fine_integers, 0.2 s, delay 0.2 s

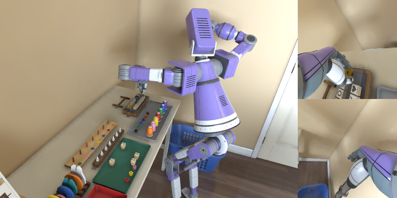R 452 -355 391, 0 0 -100, 100 0 0, 96, tips 15 -12 123, 21 106 124, 4 106 125, -13 107 122. L 517 103 69, -1 1 -100, -96 27 1, 20, tips 16 -29 124, 24 -64 125, 6 -64 125, -10 -40 61. Base. Camera -760 1061 893, 68 -55 -48, -59 -80 8
45171,-35494,39115,-22190,-22236,-33,9600,1494,-1203,12306,2111,10565,12424,395,10633,12532,-1254,10668,12163,51714,10282,6863,-18914,25081,161,1971,1578,-2947,12387,2367,-6426,12537,631,-6412,12489,-975,-4036,6075,0,0,0

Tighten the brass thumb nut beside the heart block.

45177,-35519,39123,-22197,-22238,-22,9600,1492,-1200,12307,2113,10562,12425,393,10631,12533,-1256,10666,12164,51721,10260,6867,-11280,29394,112,497,1652,-4615,11858,2221,-5543,12297,626,-5583,12187,-975,-4089,5781,0,-7,0
